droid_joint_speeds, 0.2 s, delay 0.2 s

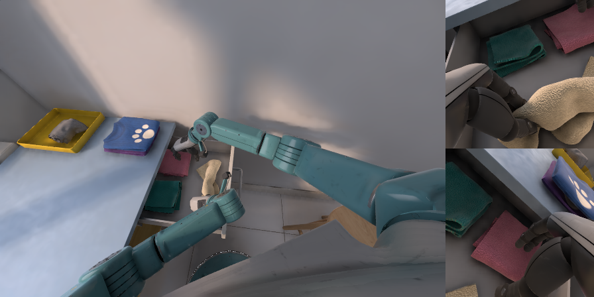R joints 59 11 -59 64 58 -54 -23, 575 -11 665, -4 -3 -100, 49 87 -5, 65, tips 15 8 124, 21 85 126, 4 91 125. L joints 38 -5 -80 81 -4 -109 157, 389 -32 617, 28 -23 -93, -25 -96 16, 6, tips 16 -30 126, 23 -50 126, 5 -51 127. Torso joints 204. Base. Head -20 54. Camera 181 -25 1247, 55 -20 -81, -34 -94 0

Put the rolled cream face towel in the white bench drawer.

[-0.13, 0.30, 0.01, 0.45, -0.11, -0.17, 0.28, 0.34, 0.000, 0.000, 0.000, 0.000, 0.000, 0.000, 0.000, 0.000, 0.000, 0.00, 0.00, 0.00, 0.00, 0.00, 0.00, 0.00, 1.00, 0.000, 0.000, 0.000, 0.000, 0.000, 0.000, 0.000, 0.000, 0.000, 0.000, 0.000, 0.000, 0.00, 0.00, 0.00]
